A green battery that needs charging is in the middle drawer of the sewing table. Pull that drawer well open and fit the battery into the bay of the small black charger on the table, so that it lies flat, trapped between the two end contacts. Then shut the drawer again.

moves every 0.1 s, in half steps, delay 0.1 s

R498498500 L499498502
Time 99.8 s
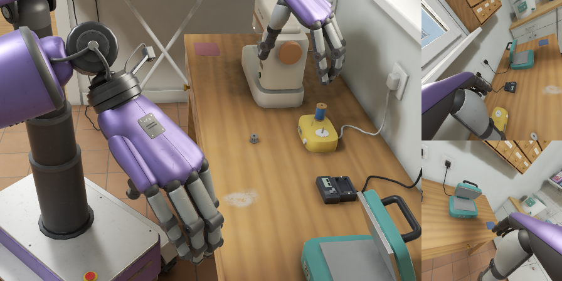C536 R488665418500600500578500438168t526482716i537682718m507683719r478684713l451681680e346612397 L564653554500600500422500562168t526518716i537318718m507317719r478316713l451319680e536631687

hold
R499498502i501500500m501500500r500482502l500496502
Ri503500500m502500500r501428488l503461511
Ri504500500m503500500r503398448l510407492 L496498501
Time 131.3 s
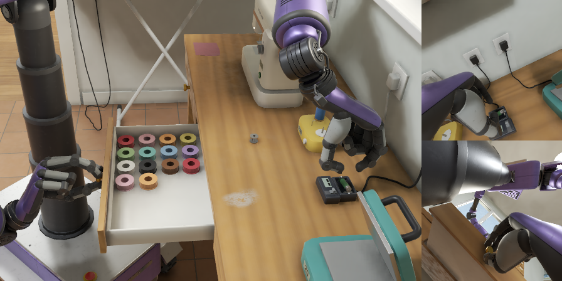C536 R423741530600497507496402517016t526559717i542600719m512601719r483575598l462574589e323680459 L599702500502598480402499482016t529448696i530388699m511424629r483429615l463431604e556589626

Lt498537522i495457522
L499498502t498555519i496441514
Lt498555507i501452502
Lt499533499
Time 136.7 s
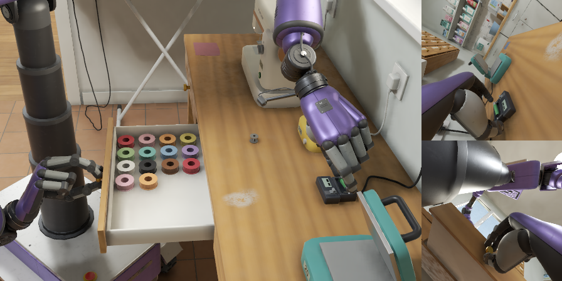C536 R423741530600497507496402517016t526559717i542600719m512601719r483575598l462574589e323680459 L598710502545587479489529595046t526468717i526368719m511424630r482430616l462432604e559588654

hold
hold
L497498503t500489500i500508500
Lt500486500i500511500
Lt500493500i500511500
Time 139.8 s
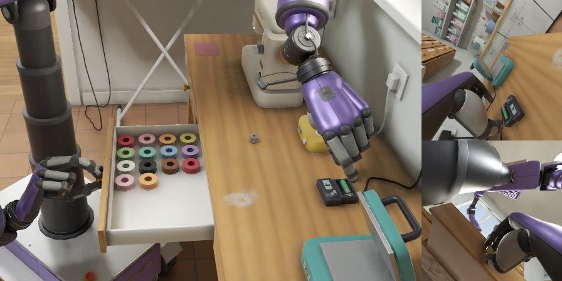C536 R423741530600497507496402517016t526559716i542600719m511601719r483575598l462574589e323680459 L594695498544589487490520597042t527466717i526371719m511425626r483429611l462431599e560566644

L457448467m500499504l501500503e496478456
L460454470r500500503l501500503e496486458
L466462477e496484456
Rt501526492i497488496m499490496 L473472482l500501502e495486460
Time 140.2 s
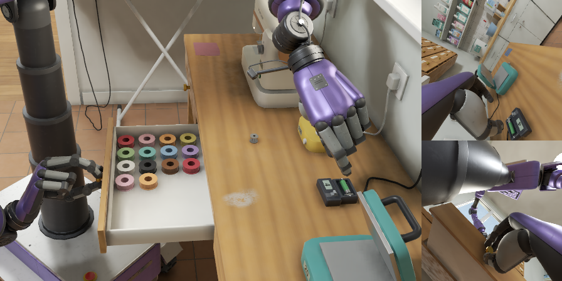C536 R423741530600497507496402517016t526559716i542601719m511601719r483575598l462574589e323680459 L587686492544589488489519598043t527466717i526370719m511424629r483429615l463431603e560561640

Rt501527491i497487496m499489495 L485480489e496494466
Rt501528491
hold
hold
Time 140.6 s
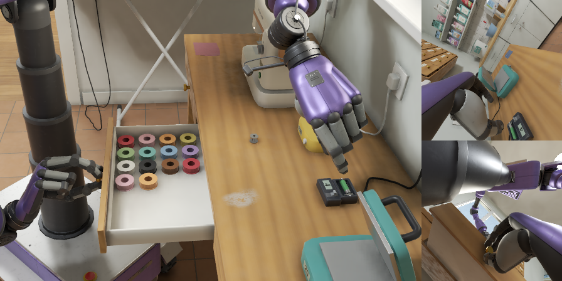C536 R423741530600497507496402517016t526559717i542601719m511601719r483575598l462574589e323680459 L584683490544589488489518598043t527466717i526370719m511424629r483429615l462432604e559558638

Rt501526492i497488496m500490496
Rt501527491i497487495m500489495
R506498501t501528490i497486495
R521498503t500522493i498489497m500491497l500500499
R543498506
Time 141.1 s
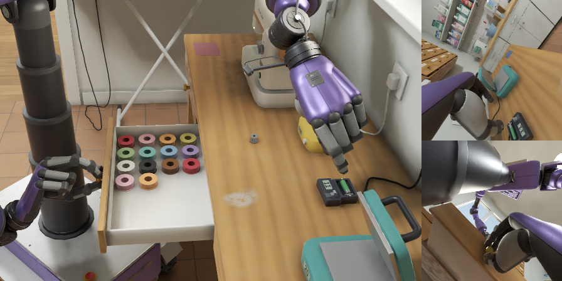C536 R424741530600497507496402517016t526559717i542601719m511601719r483575598l461574589e323680459 L584683490544589488489519598043t527466717i526370719m511424629r483429615l462432604e559558638

R563498508t500525492i497488496m499490496
R578496510t501528491i497486495m499488495l501500500
R589496512
R600496514
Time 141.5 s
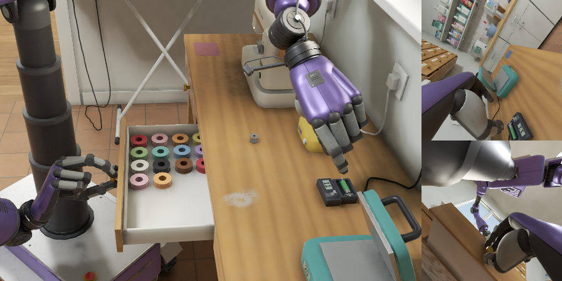C536 R436741532600496507495402517016t526559717i542600720m511601719r482576597l461574588e329681462 L584683490544589488489519598043t527466717i526370719m511424629r483429615l462432604e559558638

R608496514t501528490
R610496515
R608496516
R602496515
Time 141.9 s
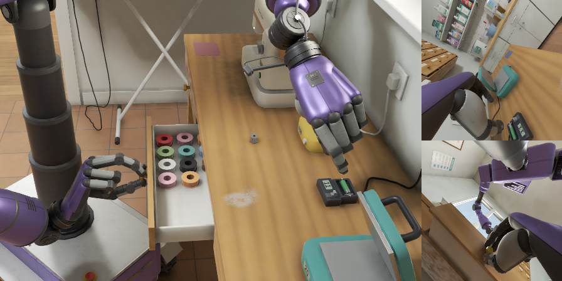C536 R458741534600496508494402517016t526559717i542600720m511601719r482576597l461574588e342683468 L584683490544589488489519598043t527466717i526370719m511424629r483429615l462432604e559558638

R596494515
R588494514
R579494514
R569494513
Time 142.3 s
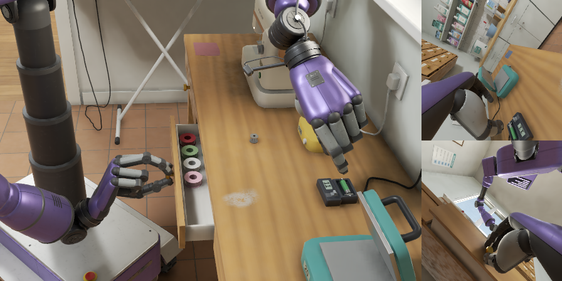C536 R477741536600496508494402517016t526559717i542600720m511601719r482576597l461574588e354683476 L584683490544589488489519598043t527466717i526370719m511424629r483429615l462432604e559558638

R562494512
R554494510
R547494509
R539494509
